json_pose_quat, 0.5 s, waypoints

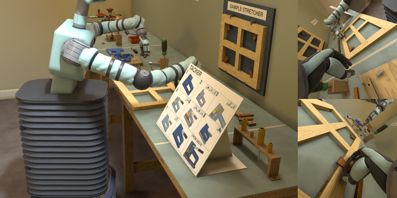R 579 -23 19, -2 4 -100, -31 95 4, 7, tips 15 25 90, 15 52 91, 5 37 57. L 408 339 123, 0 0 -100, -50 87 -1, 13, tips 13 -26 105, 18 -52 105, 4 -52 105. Base. Camera 374 -1782 693, 3 93 -37, 100 -3 0
{"right": {"position": [0.579, -0.023, 0.019], "rotation": [0.007, 0.157, -0.987, -0.021], "gripper": 0.007, "thumb": [0.015, 0.025, 0.090], "index": [0.015, 0.052, 0.091], "middle": [0.005, 0.037, 0.057]}, "left": {"position": [0.408, 0.339, 0.123], "rotation": [0.002, -0.259, 0.966, -0.002], "gripper": 0.013, "thumb": [0.013, -0.026, 0.105], "index": [0.018, -0.052, 0.105], "middle": [0.004, -0.052, 0.105]}, "base": [0.000, 0.000, 0.000]}

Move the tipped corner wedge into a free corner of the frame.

{"right": {"position": [0.579, -0.022, 0.019], "gripper": 0.012, "thumb": [0.015, 0.021, 0.090], "index": [0.015, 0.054, 0.091]}, "left": {"thumb": [0.012, -0.026, 0.104]}}
